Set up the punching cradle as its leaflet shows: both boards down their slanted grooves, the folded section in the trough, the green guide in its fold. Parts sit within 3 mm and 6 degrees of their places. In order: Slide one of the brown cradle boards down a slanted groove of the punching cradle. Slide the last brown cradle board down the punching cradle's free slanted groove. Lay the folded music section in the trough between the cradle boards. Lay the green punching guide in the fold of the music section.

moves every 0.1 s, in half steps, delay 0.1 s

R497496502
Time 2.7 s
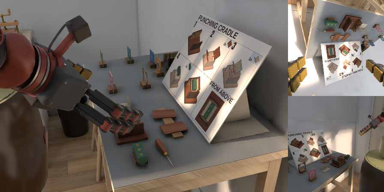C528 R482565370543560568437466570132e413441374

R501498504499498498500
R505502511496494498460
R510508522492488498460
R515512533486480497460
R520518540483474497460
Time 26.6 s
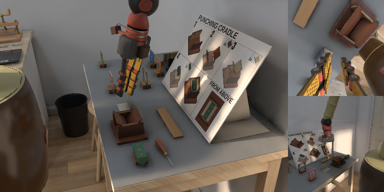C528 R481604457477597504435488425024e443447438

R502504530495536486500
R502504528494536485500
R501504523493536486500
R502504520494536487500
R501506516494534487500
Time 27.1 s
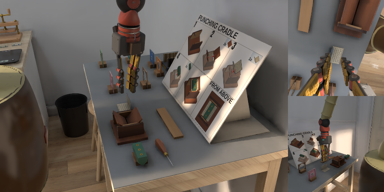C528 R482606466491600503412493452024e439446443

R501508512494532487500
R500506507496524491500
R499504503498516494500
R500502500
R499500498
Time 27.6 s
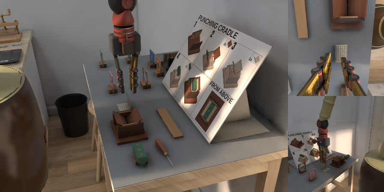C528 R482608468499600500404499473024e438447446

hold
hold
R499506498
R499516498
R499526498
R499528498499500498476
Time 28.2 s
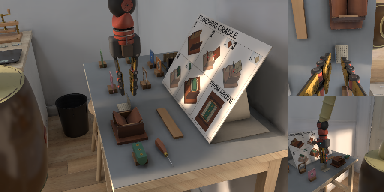C528 R482611469499600500404499473024e441449448

R499522498
R497512499
R498502497
hold
hold
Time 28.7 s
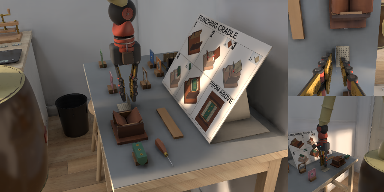C528 R482616469500600499404500473011e443452449

R499498498
hold
hold
R499484498
R499470496501500502500
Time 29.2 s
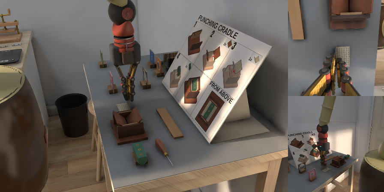C528 R482616469500600499404500473001e442451449

R501452484498500508500
R501444470495502518500
R508448458492502527500
R511458446490500536500
R515468437489500537500
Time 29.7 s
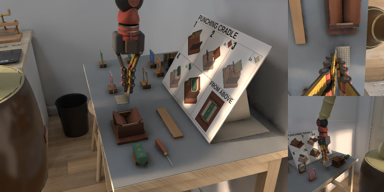C528 R483604462485599496405485474001e443447442

R515478429489500537500
R512486426489500537500
R513494428489500537500
R511502432489500537500
R510510437488498535500
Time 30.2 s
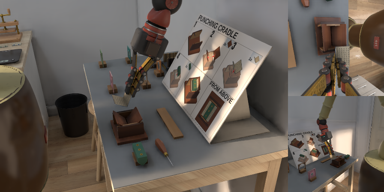C528 R487600444453588488415452477001e458458436

R507516449489498534500
R504520463490500531500
R501520477493500522500
R499516488496500512500
R497508495
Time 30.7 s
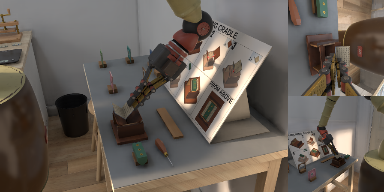C528 R489605434433572482431430481001e470472434

hold
hold
hold
R500506500497498499500
R497514499
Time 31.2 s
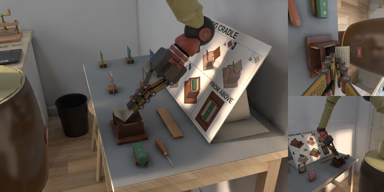C528 R488606434432571482432429482001e472475435

R497516499
R497512499500500500514
R499506498500500500507
hold
hold
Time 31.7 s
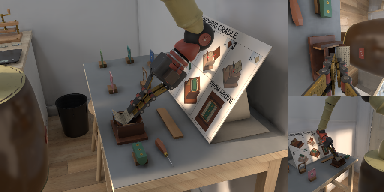C528 R488610434431570480432429482001e473477435

hold
R497498499
hold
hold
R503494501
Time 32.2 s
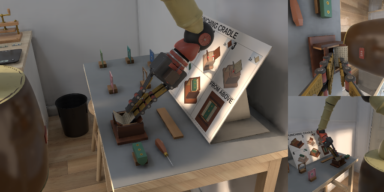C528 R488610434432570480432429482012e473477436

R509488503
R515480504
R517476503502498499540
R515476494505488497540
R511478485510480493540
